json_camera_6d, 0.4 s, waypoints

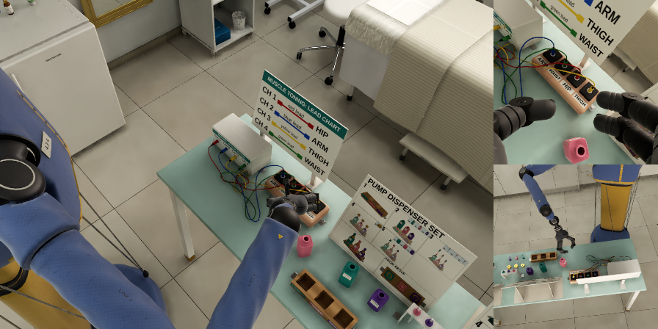R 162 118 1491, 24 -7 97, 97 -4 -24, 45, tips 0 -35 159, 15 33 160, -15 33 160. Base. Camera 2337, 0 -60 -80
{"arm": {"position": [0.162, 0.118, 1.491], "rotation": [-0.052, -0.997, -0.058, 0.970, -0.036, -0.241], "gripper": 0.045, "thumb": [0.000, -0.035, 0.159], "index": [0.015, 0.033, 0.160], "middle": [-0.015, 0.033, 0.160]}, "base": [0.000, 0.000, 0.000]}

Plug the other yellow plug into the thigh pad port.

{"arm": {"position": [0.162, 0.120, 1.491], "rotation": [-0.062, -0.998, -0.026, 0.979, -0.055, -0.197], "gripper": 0.045, "thumb": [0.000, -0.035, 0.159], "index": [0.015, 0.033, 0.160], "middle": [-0.015, 0.033, 0.160]}, "base": [0.000, 0.000, 0.000]}
